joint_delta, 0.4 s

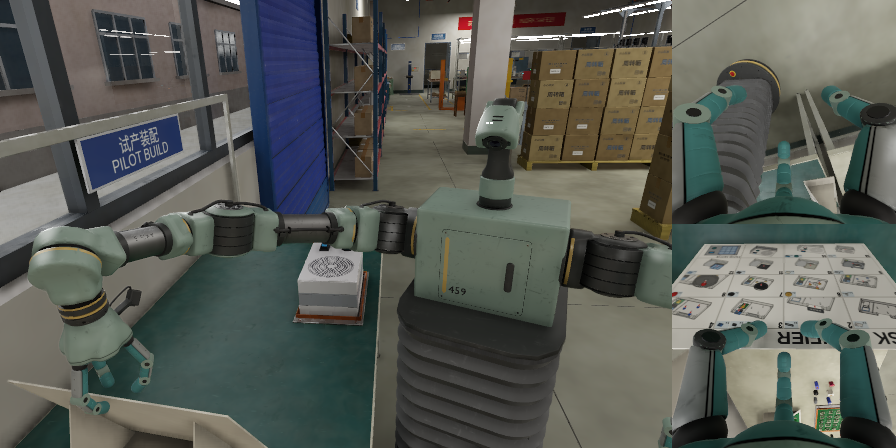R joints 105 40 -96 41 -135 132 57, 591 -460 1073, -7 -2 -100, 25 97 -4, 43, tips 0 -30 145, 26 15 145, -24 14 145. L joints 101 75 -80 132 -120 129 40, 326 346 1044, 0 -1 -100, 89 46 0, 93, tips 0 55 146, 47 -27 146, -47 -27 146. Torso joints 360. Base. Camera 876 105 1545, -81 -45 -36, -47 88 -3

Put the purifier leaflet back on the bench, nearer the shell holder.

R478516517531504479530507t500498501i503502501m495502501 L500500500500500500500501t500499501i500500500m500500500 B500500500
